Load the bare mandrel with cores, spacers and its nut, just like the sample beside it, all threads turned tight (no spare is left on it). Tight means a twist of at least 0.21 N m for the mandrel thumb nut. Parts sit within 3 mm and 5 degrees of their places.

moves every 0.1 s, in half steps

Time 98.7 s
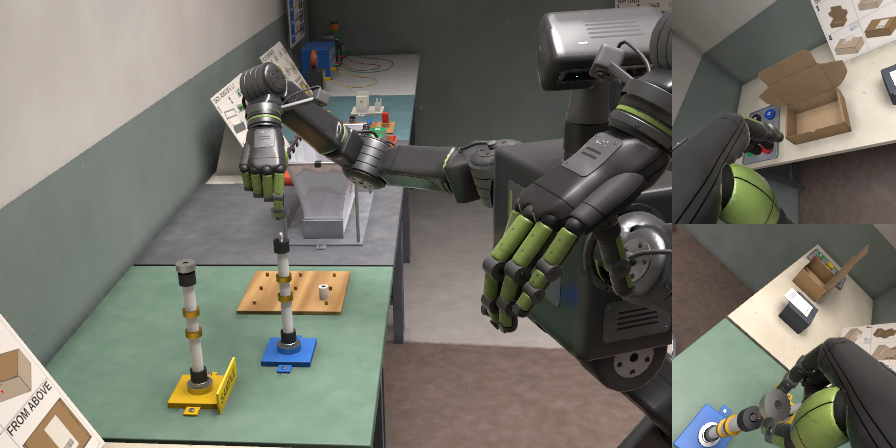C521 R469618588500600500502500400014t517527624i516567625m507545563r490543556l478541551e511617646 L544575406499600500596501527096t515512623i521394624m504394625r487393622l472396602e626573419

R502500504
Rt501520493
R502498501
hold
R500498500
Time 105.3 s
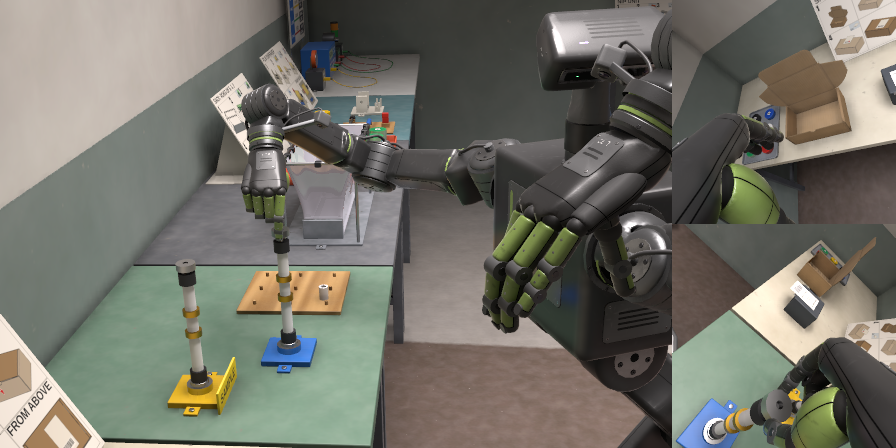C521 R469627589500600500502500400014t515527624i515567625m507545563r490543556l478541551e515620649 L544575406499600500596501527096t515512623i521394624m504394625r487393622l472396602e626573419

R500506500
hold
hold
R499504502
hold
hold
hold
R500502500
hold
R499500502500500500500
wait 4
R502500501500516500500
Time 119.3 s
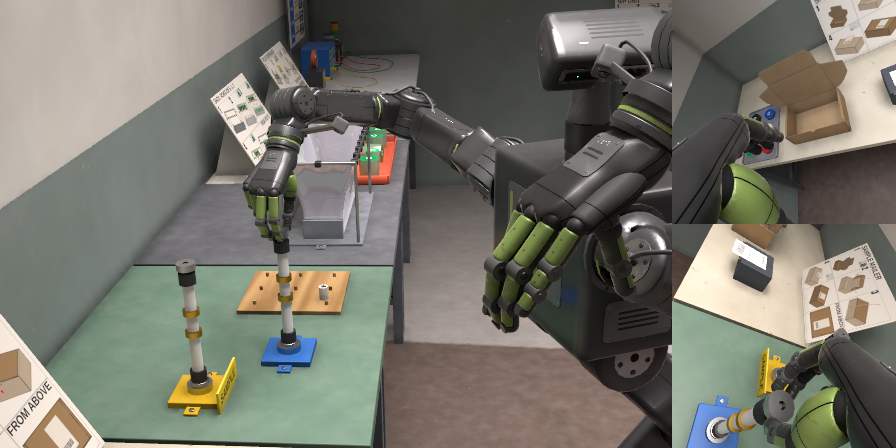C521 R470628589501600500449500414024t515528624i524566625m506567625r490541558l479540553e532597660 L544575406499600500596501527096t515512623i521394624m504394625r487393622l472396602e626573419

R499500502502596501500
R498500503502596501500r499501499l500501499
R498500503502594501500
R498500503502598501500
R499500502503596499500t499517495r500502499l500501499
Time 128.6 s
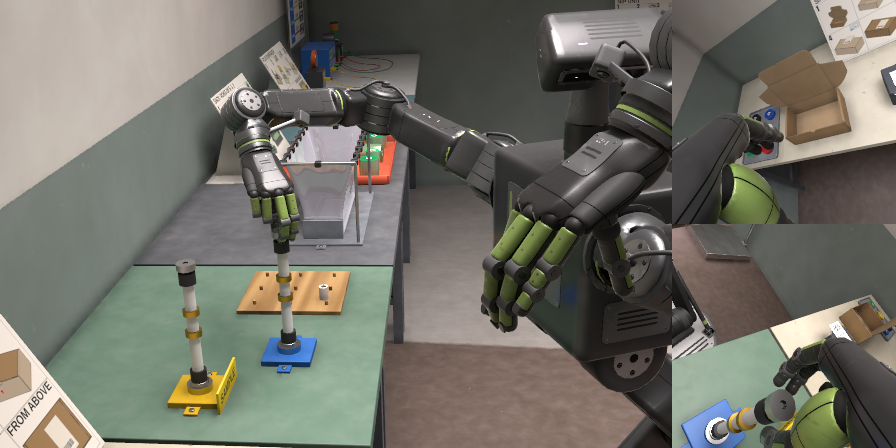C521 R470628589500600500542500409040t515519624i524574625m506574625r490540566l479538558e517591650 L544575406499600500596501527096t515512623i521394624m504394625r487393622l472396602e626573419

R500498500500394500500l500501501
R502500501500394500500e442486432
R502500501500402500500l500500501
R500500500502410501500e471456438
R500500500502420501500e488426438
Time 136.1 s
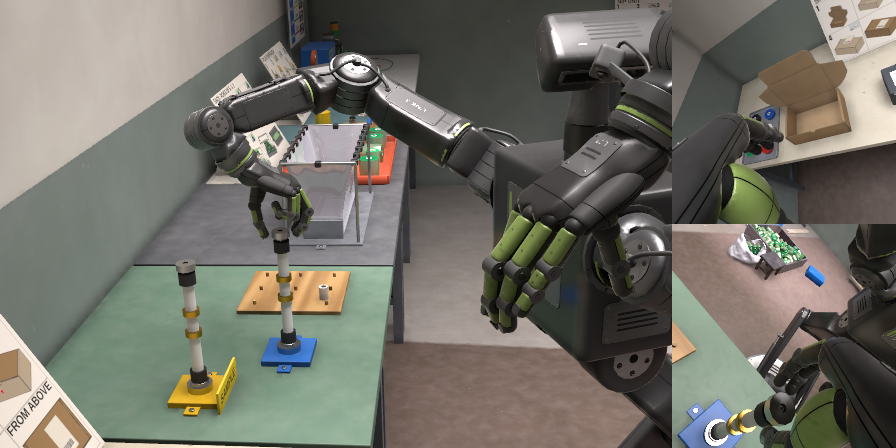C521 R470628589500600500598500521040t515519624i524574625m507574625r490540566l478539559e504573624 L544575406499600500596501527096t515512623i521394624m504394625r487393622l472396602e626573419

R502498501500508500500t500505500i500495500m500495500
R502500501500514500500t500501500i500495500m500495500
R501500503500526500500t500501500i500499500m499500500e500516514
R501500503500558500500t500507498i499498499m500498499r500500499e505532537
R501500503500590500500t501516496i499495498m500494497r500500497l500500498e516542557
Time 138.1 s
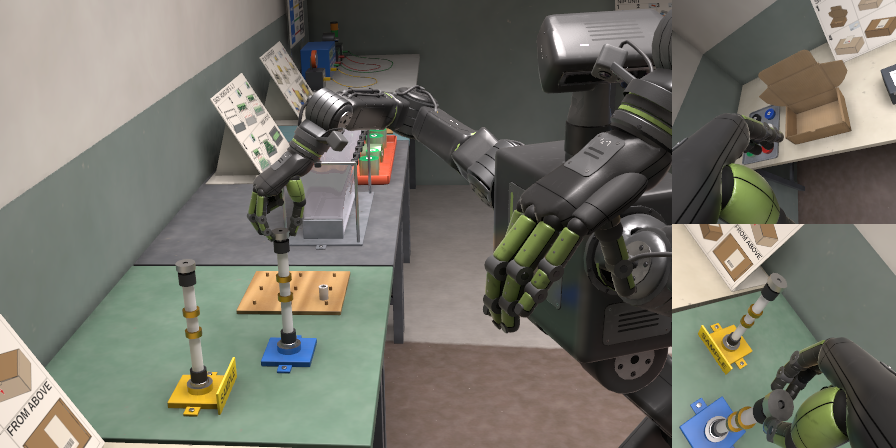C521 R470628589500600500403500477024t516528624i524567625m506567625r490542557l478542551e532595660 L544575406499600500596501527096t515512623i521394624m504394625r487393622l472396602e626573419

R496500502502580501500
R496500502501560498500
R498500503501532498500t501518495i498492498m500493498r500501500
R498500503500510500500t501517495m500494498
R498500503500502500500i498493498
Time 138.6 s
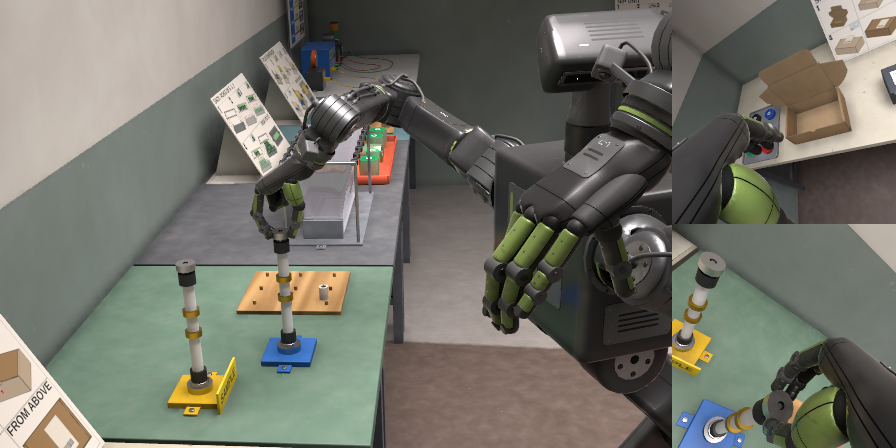C521 R470628589499600500402499522024t516527624i524566625m506566625r490543556l478542551e524588654 L544575405499600500596501527096t515512623i521394624m504394625r487393622l472396602e626573419

Rt501516495
R499500502m500495498
Rt500516495i499493498
hold
hold
R499500502500500500500
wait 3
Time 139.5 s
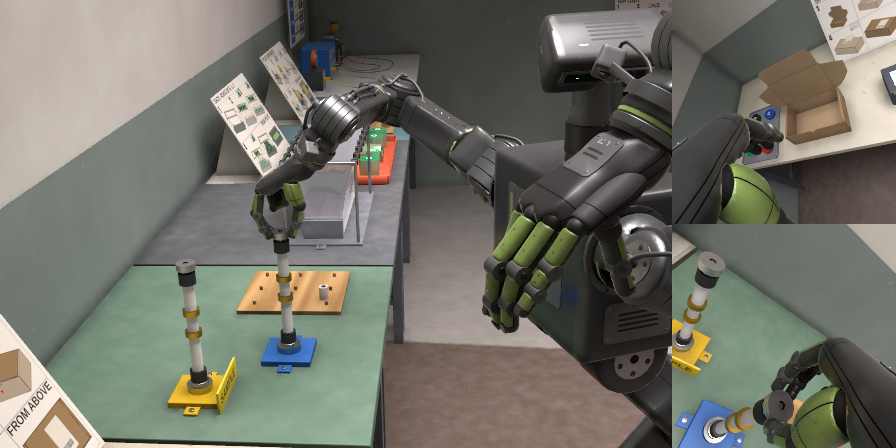C521 R470628589499600501403499522024t515527624i524566625m506567625r490543556l478542551e524588654 L544575406499600500596501527096t515512623i521394624m504394625r487393622l472396602e626573419

R498500503498492499500t500514496i499494498
R497498505498482499500t500506498i499497499m500498499
R497498505498470499500t500499500i500501500m500501500
R498500503498456499500t499498500i500503500m500503500
R501500503500434500500t499497500i500505500m500505500
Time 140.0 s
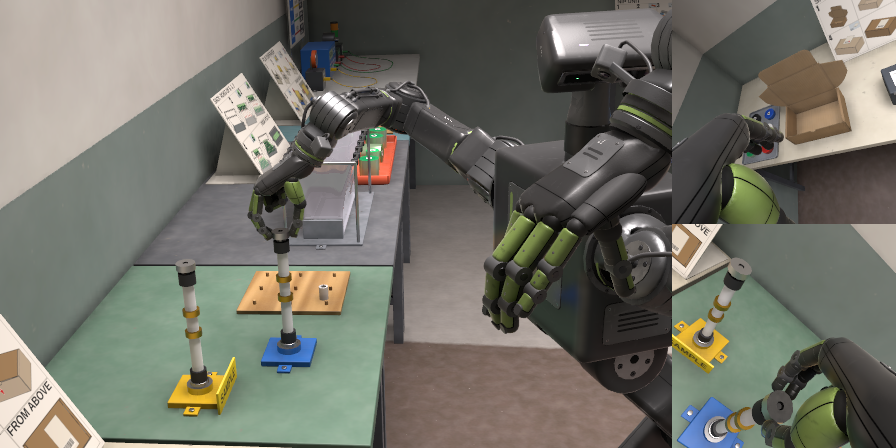C521 R470628589500600500400500501028t516525624i524568625m506568625r490543556l478542551e528593657 L544575406499600500596501527096t515512623i521394624m504394625r487393622l472396602e626573419

R501500503500416500500t499495500i500506500m500506500r500499502l500499501
R499500502498406499500t499495500r500500504l500500503
R499498502497404501500t500497500r500499505l500499504
R499498502497402501500t500499500r500499503l501497504
R500498500497402501500r500497504l501498505
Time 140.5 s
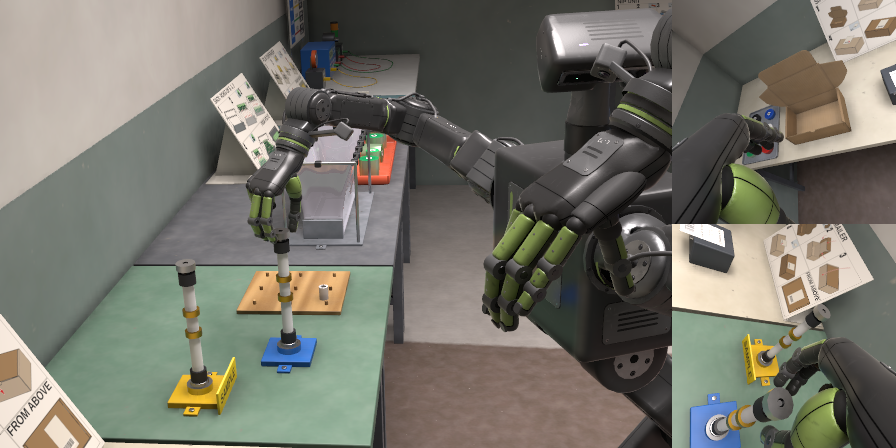C521 R470629589501600501440501420039t515520624i524574625m506573625r490541561l478539556e533601661 L544575406499600500596501527096t515512623i521394624m504394625r487393622l472396602e626573419

R500498500497400501500r500498504e473476483
R499500502499396502500
R499498502499396502500r500500502l500500501
R500500500498394499500l500500501
R499498497498392499500e429468440
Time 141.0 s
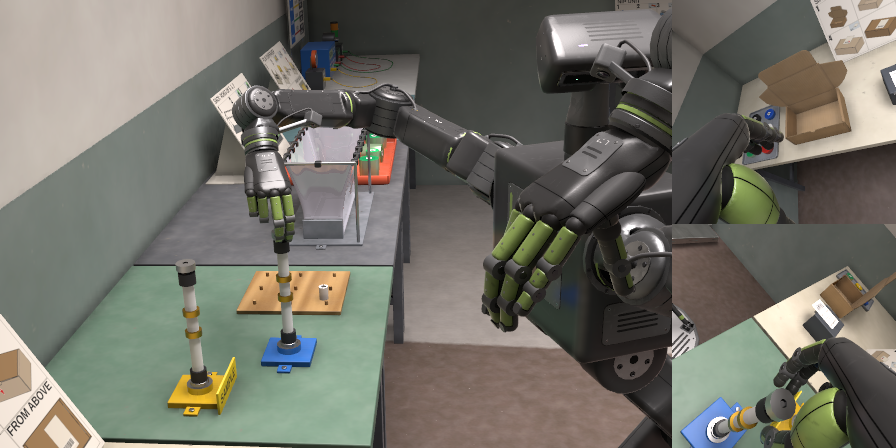C521 R470628590500600500522500403039t515520624i524574625m506573625r490540565l479539559e521593653 L544575406499600500596501527096t515512623i521394624m504394625r487393622l472396602e626573419

R499500497500394500500
R500500500500394500500e437476431
R502500501500394500500
R502498501500402500500e456484439
R500500500502416501500e473458442
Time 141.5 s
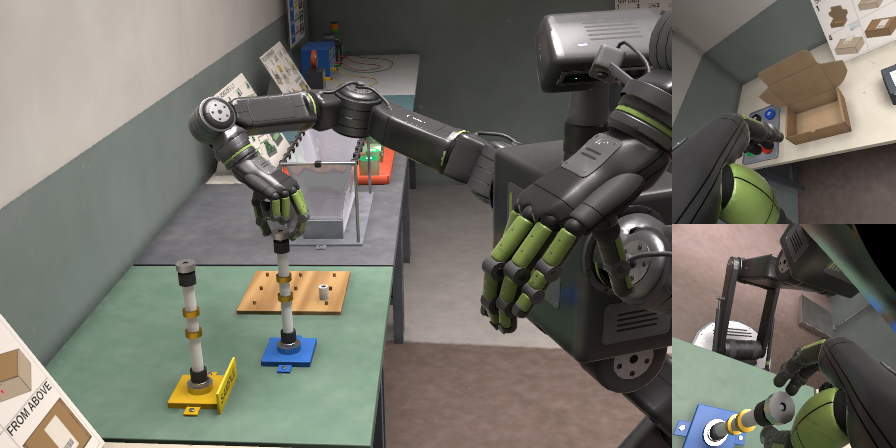C521 R470629589501600499596499471039t515520624i524574625m506573625r490540566l478539560e505588636 L544575406499600500596501527096t515512623i521394624m504394625r487393622l472396602e626573419

R500498500502424501500e489432443
R501496503502432501500e498428447
R502496504500440500500e503442454
R501498503500460500500
R501500503500484500500e500488488
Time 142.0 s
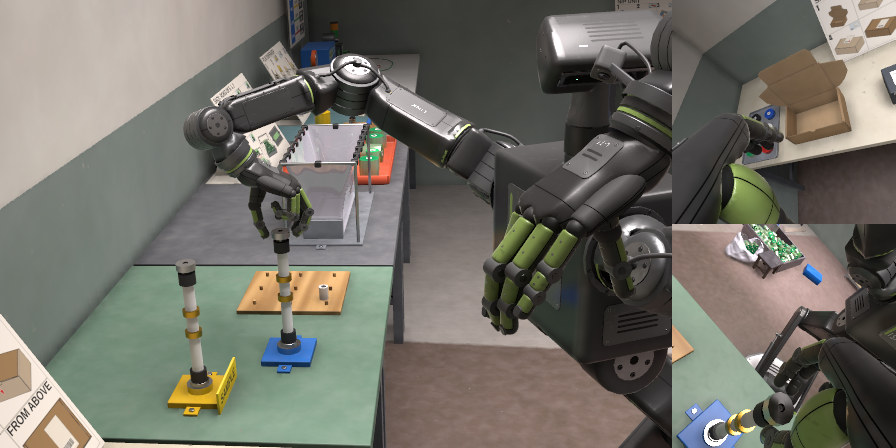C521 R470628589501600500598499521039t515520624i524574625m506573625r490540566l478539560e504573624 L544576405499600500596501527096t515512623i521394624m504394625r487393622l472396602e626573419

R501500503500496500500
hold
Rt500502500i500499500m500499500
R502500501500504500500t500505500i500491500m500491500
R502500501499508502500m500494500
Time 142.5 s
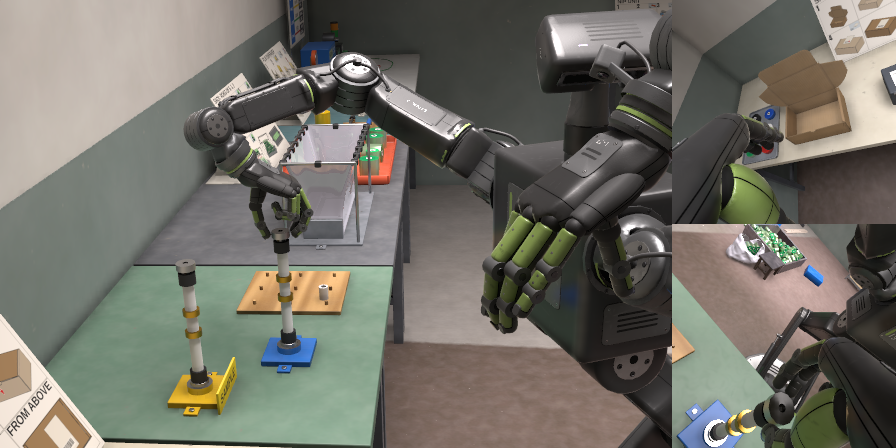C521 R470629589501600500598499520031t515523624i524569625m506569625r490540566l478539560e504573624 L544575406499600500596501527096t515512623i521394624m504394625r487393622l472396602e626573419

R501500503499512502500t500504500i500496500
R501498503500520500500t500501500i500497500m500497500e499516513
R501498503500548500500t500505499i499499500m500497499e499530531
R501500503500582500500t501511497i499496499m500494498r500500497l501500497
R501500503500604500500t501514496i499495498m500493497e525540566
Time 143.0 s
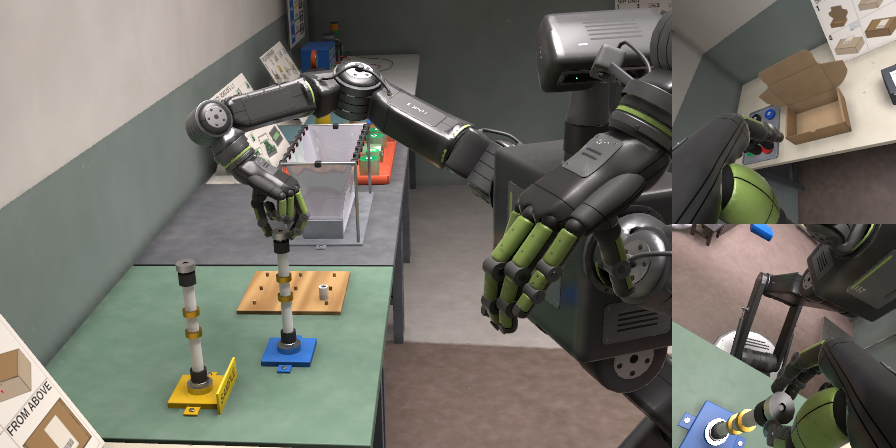C521 R470628589500600500596500473025t515526624i524565625m506567625r490540564l479539558e505577630 L544575406499600500596501527096t515512623i521394624m504394625r487393622l472396602e626573419

R501500503500608500500t502514496i499494498m500492497r500500497e534550576
R501500503500608500500t502515496i499493498m500490496r500500497l501500497e546550580
R501500503500608500500t503517496i499492498m500489496
R501500503500610500500r500500497
R498500503499608502500r500501497l500500498
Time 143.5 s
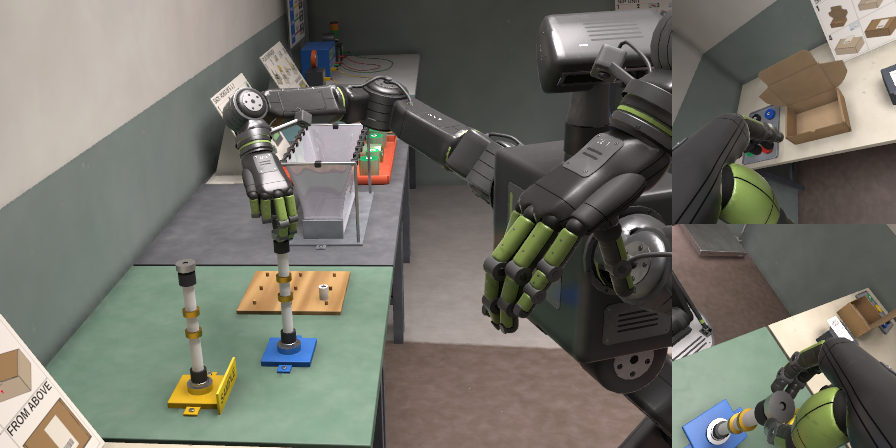C521 R470629589501600501528500404024t515528624i524565625m506567625r490540560l479539554e518589650 L544575406499600500596501527096t515512623i521394624m504394625r487393622l472396602e626573419

R498500503501608503500l500500498
R498500503502606501500
R498500503500602500500i498491497r499501498l500501498
R498500503499598502500
R498500503502594501500e526512514
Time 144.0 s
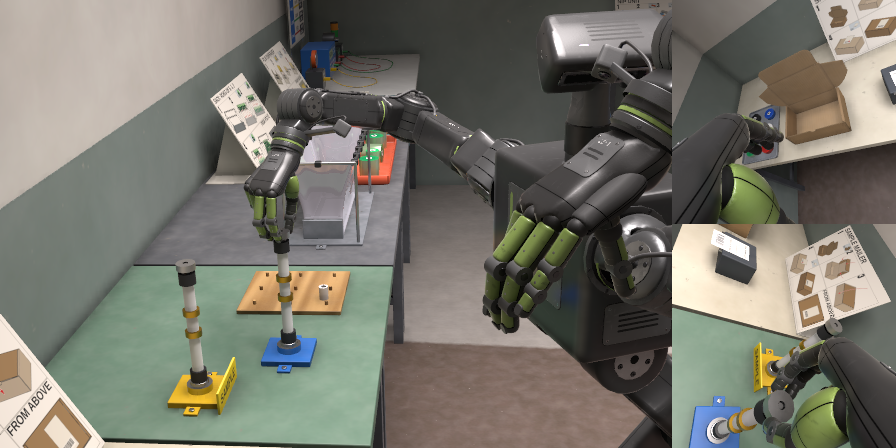C521 R470628589501600499439500421024t516528624i524566625m506567625r490541557l479540552e533599661 L544575406499600500596501527096t515512623i521394624m504394625r487393622l472396602e626573419

R498500503502594501500r500502499l500501499
R498500503503596502500
R498500503503598502500
R498500503503596499500e461462472
R498500503502586501500t499516495l500501500
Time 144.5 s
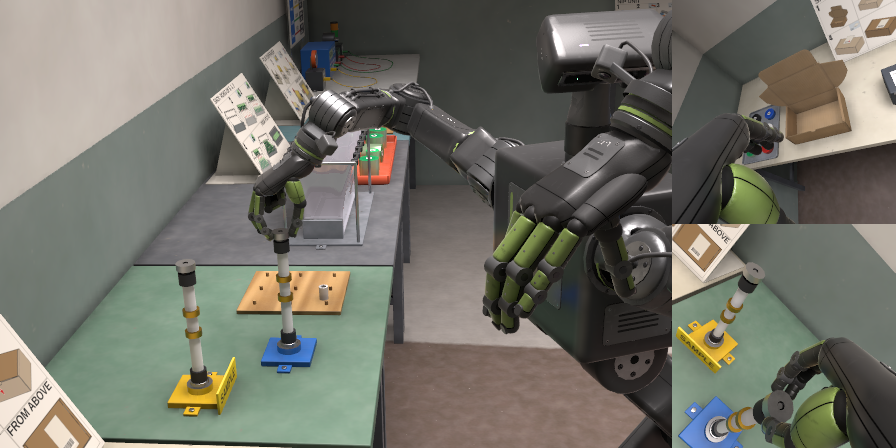C521 R470629589500600499400500498024t517527624i524566625m506566625r490543556l478541551e530594659 L544576406499600500596501527096t515512623i521394624m504394625r487393622l472396602e626573419

R498500503502566501500
R498500503502540501500
hold
hold
R501500503500500500500
hold
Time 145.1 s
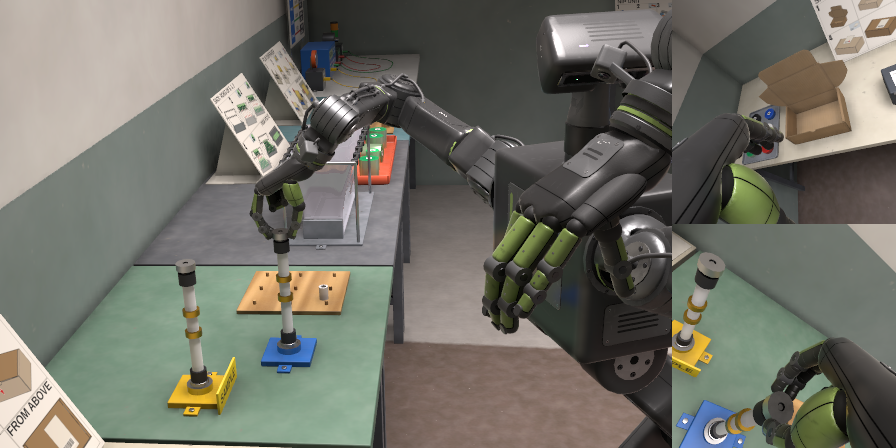C521 R470629589499600500402499522024t516526624i524565624m506566625r490543556l478542551e524588654 L544575406499600500596501527096t515512623i521394624m504394625r487393622l472396602e626573419

hold
hold
R500500504500498500500i499493499m499491497
R500500504500492500500t500508498i500497499m500496498
R500500504499482497500t500499500i500501500m501500500
R498500506499468497500t500498500i500502500m500502500
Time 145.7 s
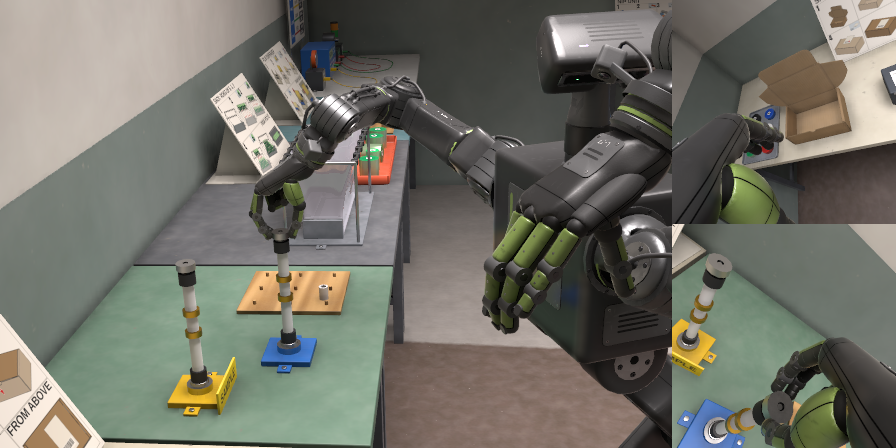C521 R470628589500600500401500514027t517525624i524566625m507567625r490543556l478542551e525590655 L544575406499600500596501527096t515512623i521394624m504394625r487393622l472396602e626573419

R500500504498454499500t499496500i500504500m500504500
R501500503500434500500t499496500i500506500m500507500r500499502l500499502
R502500501500416500500t498496500i500506500r500499504l500499503
R500500500498406499500r500497505l501498506
R499498502497404501500t499499500r500499506l501499504
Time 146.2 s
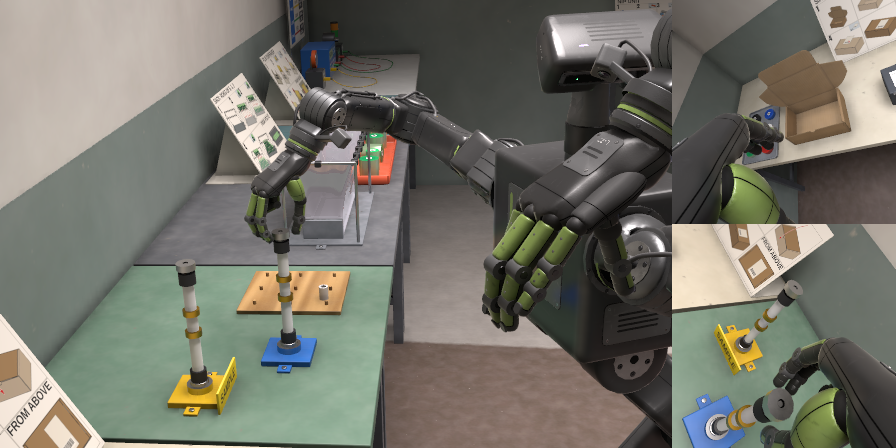C521 R470629589501600501416501446039t515520624i524573625m507574625r490540561l478540555e533599661 L544575406499600500596501527096t515512623i521394624m504394625r487393622l472396602e626573419

R499498502497404501500r500500504l500500502
R499498502497404501500r500500504l500500502
R500500500497400501500r500500502e473474483
R500500500499396502500r500500502
R497496501499394502500r500500501l500500501
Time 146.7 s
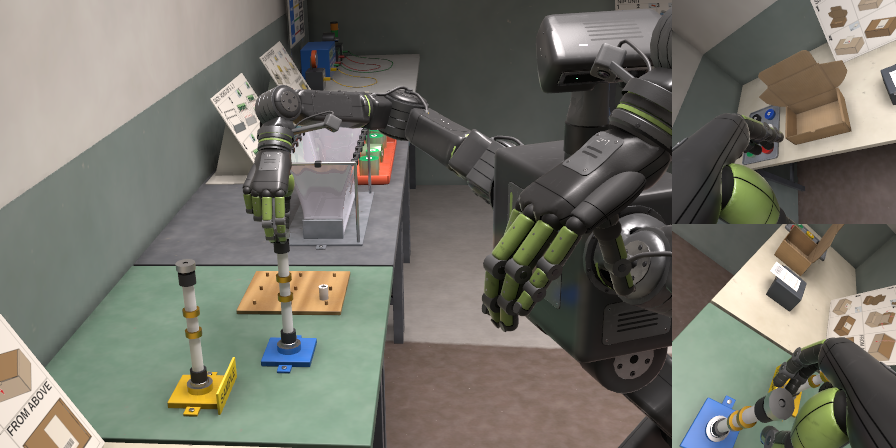C521 R470629590500600500493500400039t515520624i524574625m507574625r490541565l478540558e528596658 L544575406499600500596501527096t515512623i521394624m504394625r487393622l472396602e626573419

R500500500498394499500
R498500499498394499500e432466440
R500500500500392500500l501499501
R500498500500392500500
R501498498500394500500e443482430
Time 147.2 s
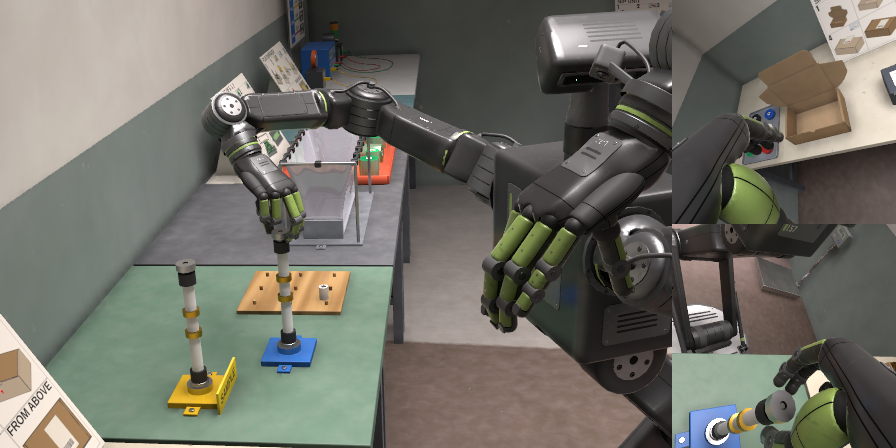C521 R470629589500600499580499440039t515520624i524574625m507574625r490540566l479539559e510589643 L544575406499600500596501527096t515512623i521394624m504394625r487393622l472396602e626573419

R500500500500402500500
R502500501502414501500e472464444
R502500501502424501500e490434446
R501496503502434501500e500426448
R501496503500440500500e503442454
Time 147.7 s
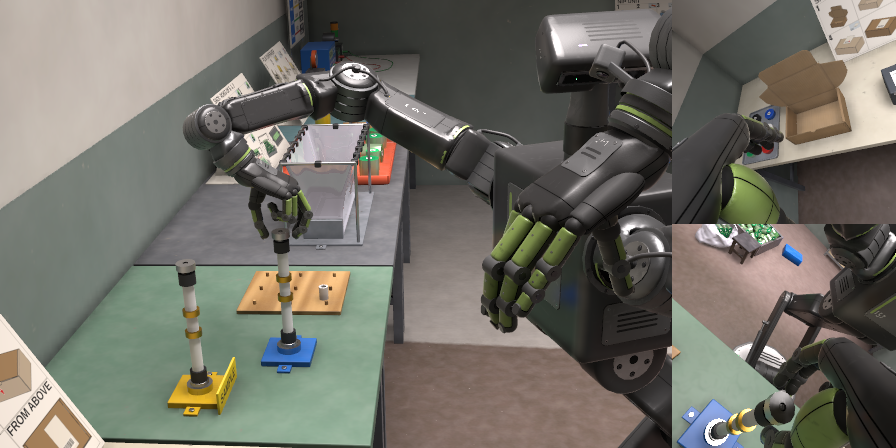C521 R470629589500600500600500509039t515520624i524574625m507574625r490540566l479539559e503577627 L544575406499600500596501527096t515512623i521394624m504394625r487393622l472396602e626573419

R501498503500460500500
Re502486489
hold
hold
R502500501500504500500t500502500i500499500m500498500
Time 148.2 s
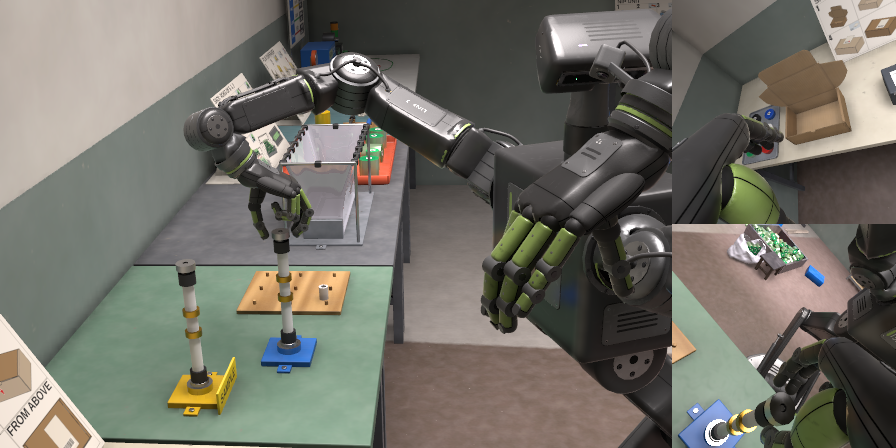C521 R470629589500600500598500521039t515520624i524574625m507574625r490540566l479539559e504573624 L544575406499600500596501527096t515512623i521394624m504394625r487393622l472396602e626573419

R502498501500508500500t500504500i500496500m500496500
R502498501500514500500t501506499i499498500m500498500r500500499
R501500503500526500500t500503500i500497500m500497500r500500501e499518516
R501500503499558502500t500503500i500497500m500496500r500500501e506536542
R501500503499590502500t500498501e516542560
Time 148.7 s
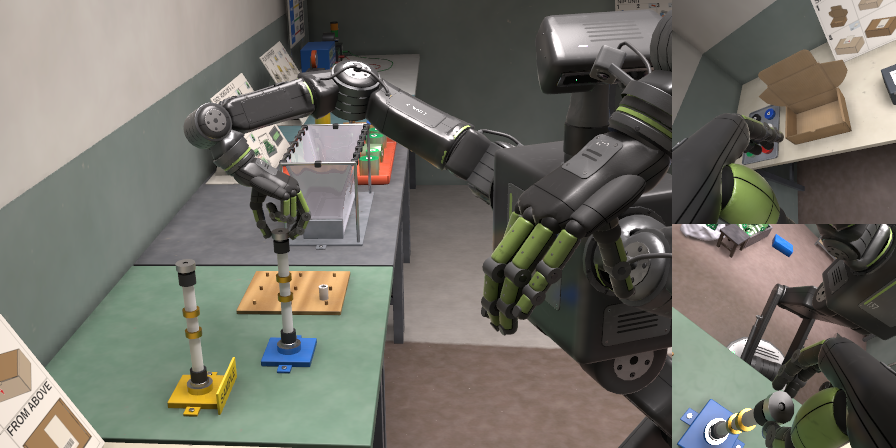C521 R470629589500600500599500488029t515525624i524569625m507569625r490540566l479539559e504577628 L544576405499600500596501527096t515512623i521394624m504394625r487393622l472396602e626573419

R502500504500606500500i500497500m500496500e529544570
R502500504500610500500t500497500i500497500m499500500e540546578
R501498503500610500500i500497501m500501500
R499498502500608500500t500506499i499500500m500497499r500500499
R499498502499610502500t501515497i499496499m500492498r500500497l500501498
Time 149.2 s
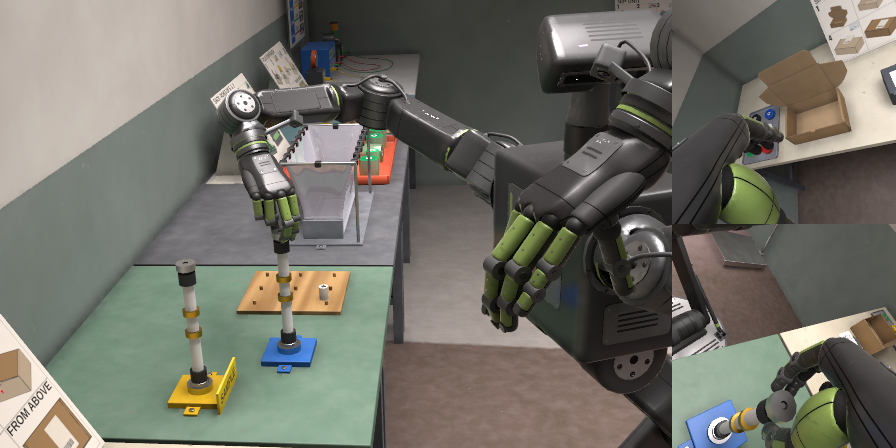C521 R470629589501600501542501409029t515525624i524567626m507570625r490540566l479539559e516587647 L544575406499600500596501527096t515512623i521394624m504394625r487393622l472396602e626573419

R499498502499608502500t502522494i498492497m499488496l501500497
R497500501499606502500t502518495i499491497m499488496r500500497l501500497
R497500501499606502500t501517495i499490497m499487496r500500497l501500498
R496498502501602503500r500500497l500500498
R494498501502600501500r500500497l500500498
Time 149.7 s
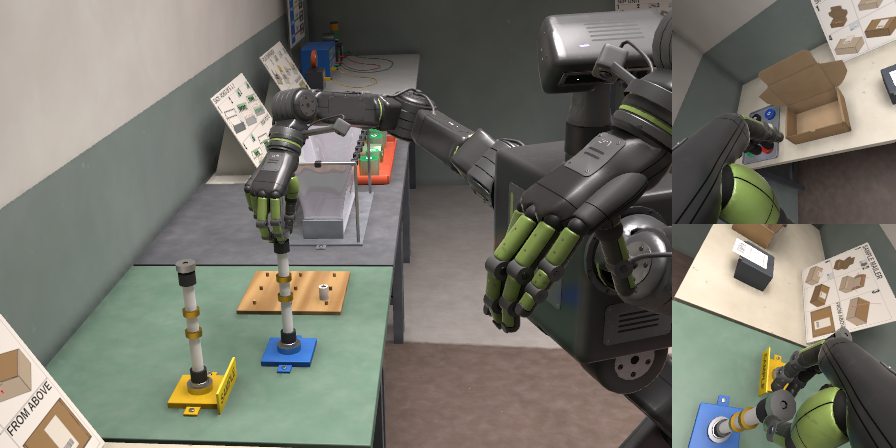C521 R471629589501600500448501414023t517529623i524567625m506569626r490540561l479539555e532598660 L544575406499600500596501527096t515512623i521394624m504394625r487393622l472396602e626573419

R494500501502598501500r500500497l500500498
R495500504502598501500
R495500504502596501500t499517495r500501497l500501498
R495500504503598502500
R496498507503594502500
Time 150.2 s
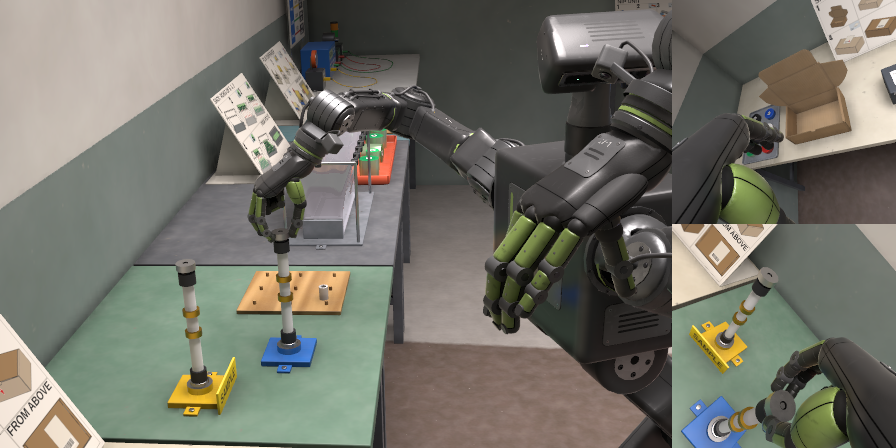C521 R470629588501600499401501487023t517529624i524566625m506568625r491541557l479540552e531596660 L544575405499600500596501527096t515512623i521394624m504394625r487393622l472396602e626573419

R496498507502578501500t498518495r499501499l500501499
R496498507502558501500
R497498508503530502500
Rt497518494i498493498m500491496r500501499l500501499
R500500507503502499500
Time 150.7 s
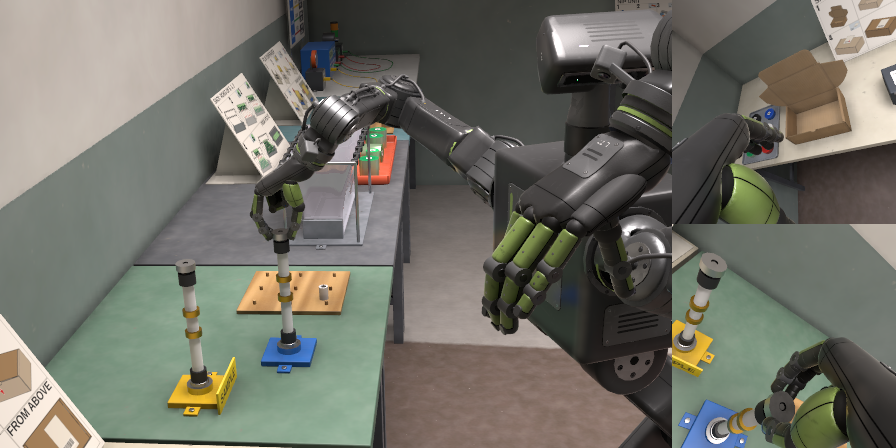C521 R470629588500600499402500522024t517528624i524565625m506567625r490542556l478542551e525589654 L544575405499600500596501527096t515512623i521394624m504394625r487393622l472396602e626573419

Rt497517495i498494499m500492497r500501499
Rt497518495m500491497
R501500503500500500500t497518494i499493498
Rr500501500
R500500504
hold
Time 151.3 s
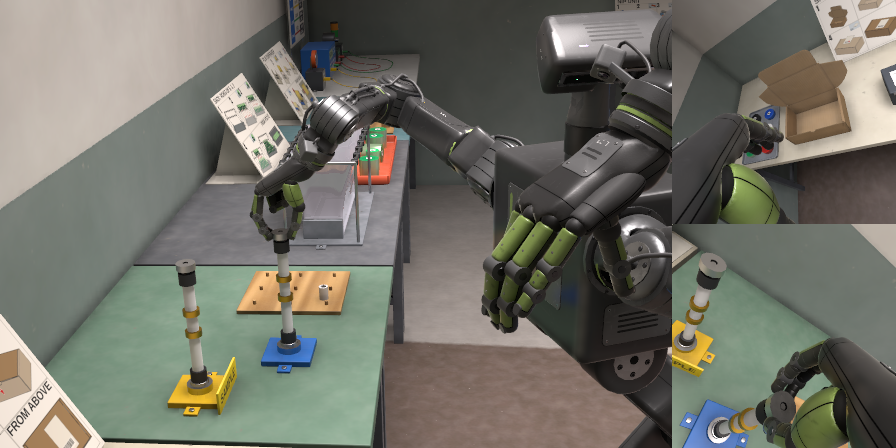C521 R470629588500600499403500523024t516528624i524566625m507568626r490543556l478542551e524588654 L544575406499600500596501527096t515512623i521394624m504394625r487393622l472396602e626573419

R499500502500500500500
hold
hold
hold
R499500502500500500500
hold
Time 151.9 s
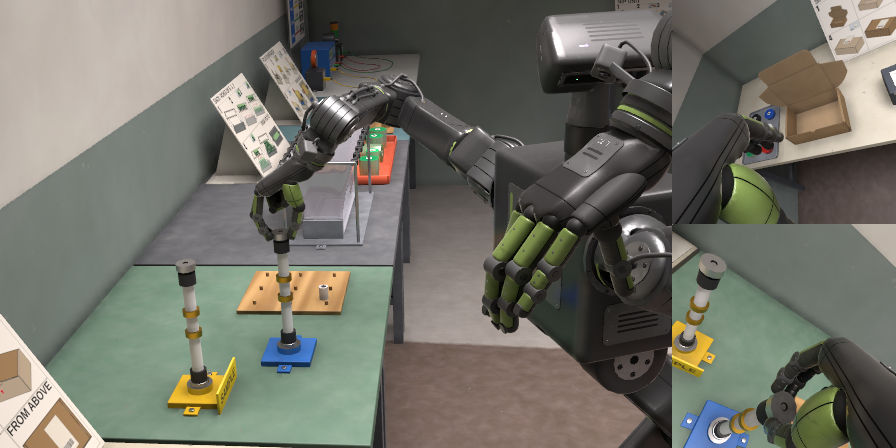C521 R470629588500600498403500523024t515528624i524565625m507568626r490543556l478542551e524588654 L544575406499600500596501527096t515512623i521394624m504394625r487393622l472396602e626573419

hold
hold
R499500502500498500500t499517495
R498498506503490499500t499508498i499497499m500495498
R499498509503482499500t500499500i500501500m500501500
R499498509502470501500t500498500i500502500m500503500
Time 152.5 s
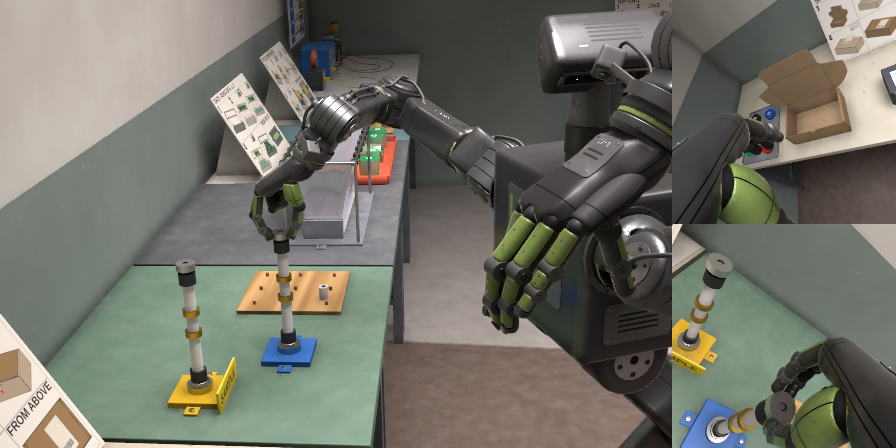C521 R470629588500600500401500516026t516527624i524566625m507568626r490543556l478542551e525589655 L544575405499600500596501527096t515512623i521394624m504394625r487393622l472396602e626573419

R500500507500456500500t499496500i500504500m500505500
R500500507498434499500t498495500i500506500m500506500r500498502l500499502
R500500504498416499500t499495500i500507500m500504500r500497504l500499503
R499498502497406501500i500504500r500498507l501498506
R500498500497402501500t500499500i500501500l500499504
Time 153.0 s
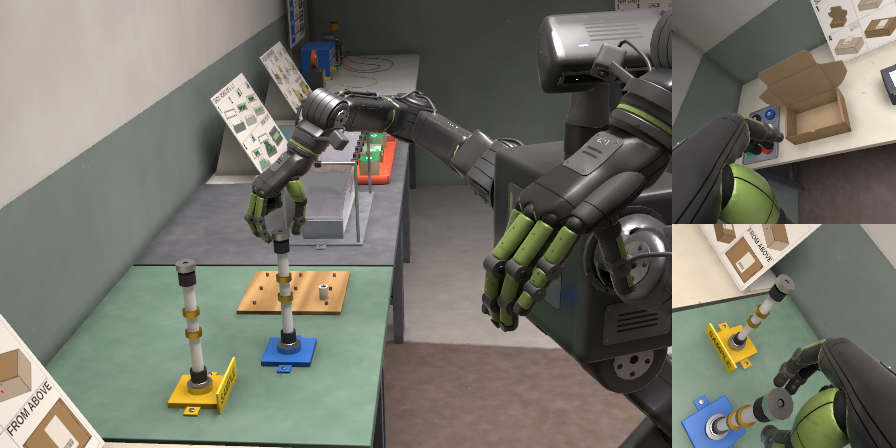C521 R470629589501600500412501453039t515520624i524574625m507574626r490540560l478541554e533600661 L544575406499600500596501527096t515512623i521394624m504394625r487393622l472396602e626573419

R500498500499402502500r500500503l500500502
R497500501499402502500r500500502l500500502e488486492
R497500501497398501500r500500502
R499498502497398501500r500500502
R500500500500396500500r500500502l501500501
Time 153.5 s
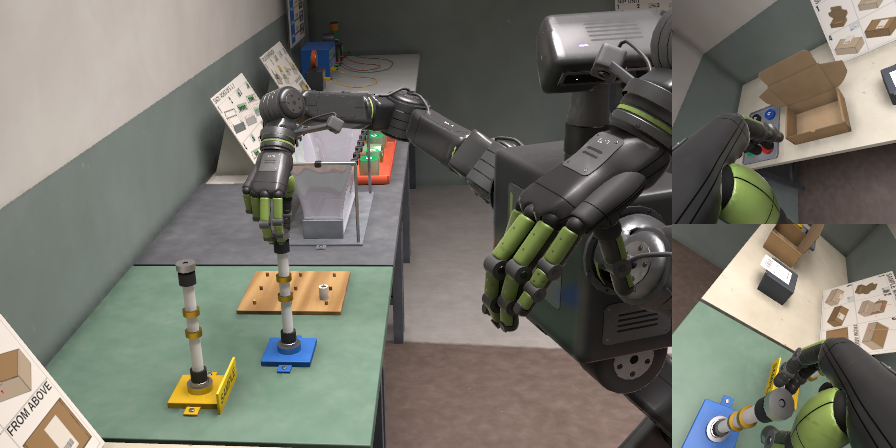C521 R470629590500600500485500401039t515520624i524574625m507574626r490541565l478540558e528596658 L544575406499600500596501527096t515512623i521394624m504394625r487393622l472396602e626573419

R500498500500396500500
R500498500498394499500e433466441
R500498500497394501500l500499501
R500498500499396502500
R500500500500398500500e443482433
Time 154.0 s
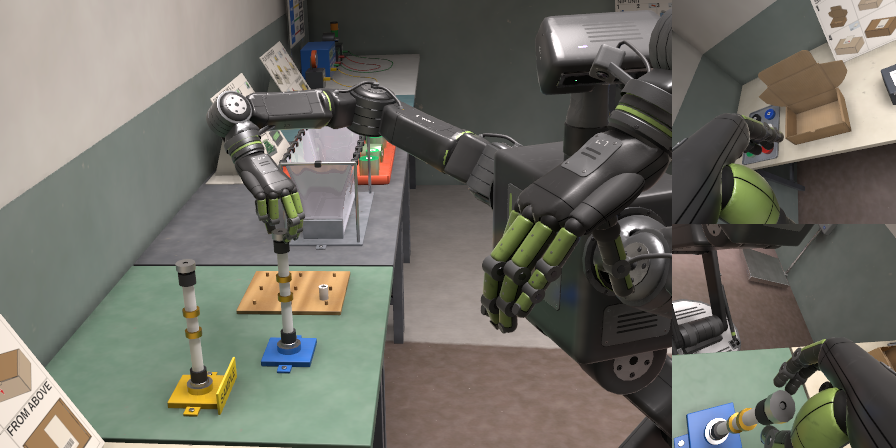C521 R470629589500600499573500432039t515520624i524574625m507574626r490540566l479539559e510590643 L544575406499600500596501527096t515512623i521394624m504394625r487393622l472396602e626573419

R500500500503406499500
R500500500502418501500e471470446
R502500501502422501500e488438445
R502496501502416501500e499414435
R502496501500408500500e503418436
